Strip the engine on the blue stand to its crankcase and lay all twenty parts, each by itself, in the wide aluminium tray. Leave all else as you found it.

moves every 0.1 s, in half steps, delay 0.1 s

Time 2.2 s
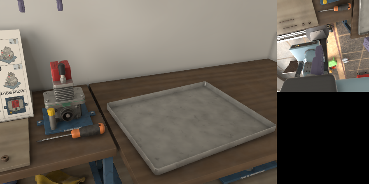C529 R437533402500600500593500537072e427487321

hold
B500495500
B500482500
B500467500
B501457500
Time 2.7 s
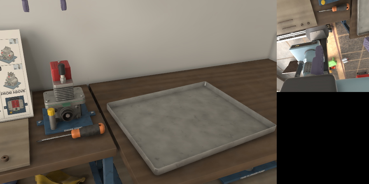C529 R441533403500600500593500537072e430487322

B501456500
B500464501
B500480501
hold
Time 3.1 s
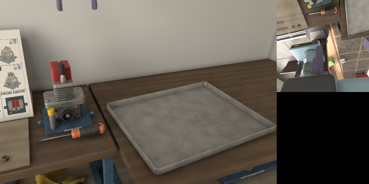C529 R457533410500600500593500537072e447487328

hold
hold
hold
hold
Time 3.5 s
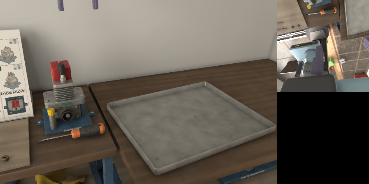C529 R457533410500600500593500537072e448487329

hold
hold
R499504502
R495516504
R487538508498500499500
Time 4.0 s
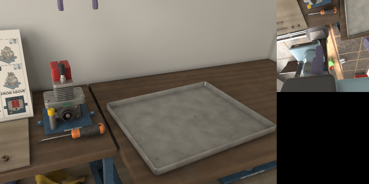C529 R457533410500600500593500537072e448487329

R479560512e505504511
R474576513500500497500e510506514
R469584510e510506514
R461584507e507506515
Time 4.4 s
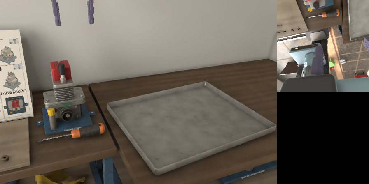C529 R453545412501600499593499537072e448488331

R462574502502500501500e508504513
R467562498502500504500e507504510
R478540497e504502505
R488518499
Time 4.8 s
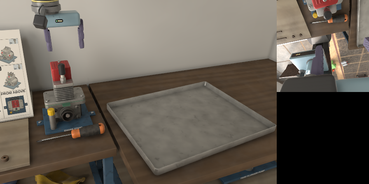C529 R444562413500600500593500537072e450489334

hold
R500500500
hold
hold
R501510516
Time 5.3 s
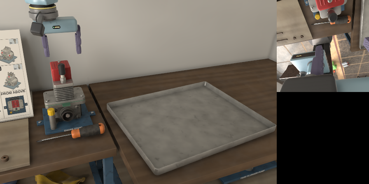C529 R443564412500600500593500537072e450489334

R502520531500500500460
R502534546500498500460
R501542547500498500460
R501550533500500500464
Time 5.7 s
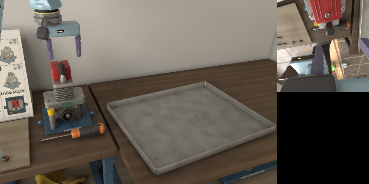C529 R443569419500600500593500538059e451492341

R502552511
R501540498
R500528500
R503516502
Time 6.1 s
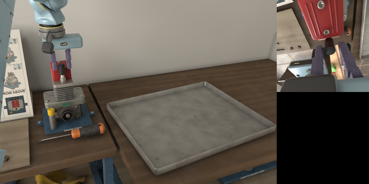C529 R443579422500600500593500538029e452496347

R506504502500500500471
hold
hold
hold
